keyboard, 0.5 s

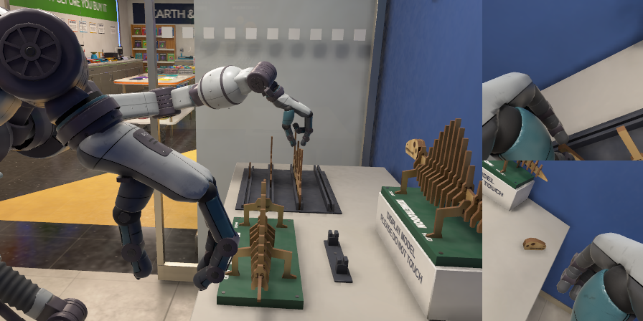R -74 240 404, 0 100 -1, 100 0 -7, 50, tips 22 23 153, 30 93 155, 6 94 154. L 202 314 1344, 6 100 1, -99 6 -14, 3, tips 21 -41 153, 24 -75 155, 9 -54 93. Base. Camera 489, 0 28 96, 100 -1 0

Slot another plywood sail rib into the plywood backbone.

L> d1 x3 thumb 0 -5 0 index 1 7 0
